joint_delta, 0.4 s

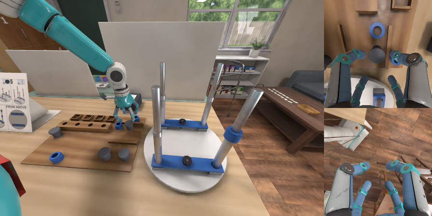R joints 40 105 -23 129 -68 93 -46, 297 -400 1236, 0 0 -100, 1 -100 0, 47, tips 0 -30 123, 29 0 123, 0 30 123, -30 0 123. L joints 66 65 -109 90 85 -40 -64, 412 406 872, 2 -1 -100, 28 96 0, 66, tips 0 40 123, 39 0 123, 0 -39 123, -40 0 123. Torso joints 611. Base. Head 32 36. Camera 150 46 1221, 69 43 -59, 53 -85 0

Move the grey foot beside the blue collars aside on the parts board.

R501499500500500501501499i500500500m500500500r500500500 L475482501474493517497495t500498500i499500500m500501500r501500500 B500500500
